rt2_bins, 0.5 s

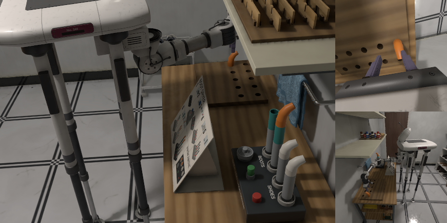R 761 380 148, -1 0 -100, 20 98 0, 54. Base. Camera 47 -1393 1091, 15 80 -58, 97 -23 -7

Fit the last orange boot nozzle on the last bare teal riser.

0 131 145 110 127 128 128 131 128 128 128
